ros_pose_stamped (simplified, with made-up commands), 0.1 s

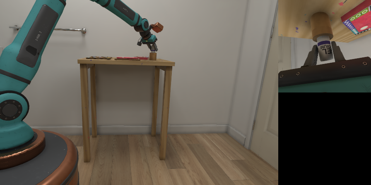R 940 -418 883, 65 -31 -69, 43 90 0, 38. Camera -444 -681 869, 94 25 -23, 26 -96 3
pose: {position: {x: 0.9403, y: -0.4178, z: 0.8831}, orientation: {x: 0.202, y: 0.898, z: -0.085, w: 0.382}}
gripper: {position: 0.0376}

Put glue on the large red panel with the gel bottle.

pose: {position: {x: 0.9404, y: -0.4177, z: 0.8831}, orientation: {x: 0.202, y: 0.898, z: -0.086, w: 0.381}}
gripper: {position: 0.0347}
